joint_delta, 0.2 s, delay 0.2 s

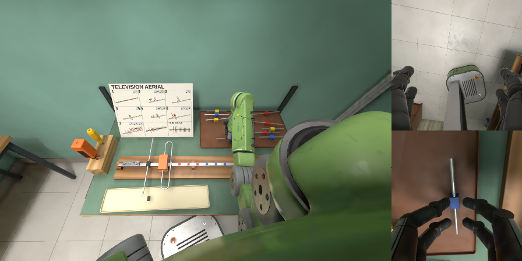R joints 30 -18 63 63 128 138 -55, 425 -389 61, 1 1 -100, -90 45 0, 18, tips 18 -17 147, 18 17 147, -18 16 147, -18 -17 146. L joints 100 -31 78 71 74 -164 138, 19 540 135, 0 0 -100, 96 -28 0, 126, tips 18 74 147, 18 -74 147, -18 -74 147, -18 74 147. Torso joints 780. Base. Head -25 55. Camera 97 -31 756, 52 -24 -82, -42 -91 0

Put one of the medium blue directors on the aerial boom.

R507508492495505486487499t500501500i500500500m500500500r500500500 L500500500501499500500500 B500500500
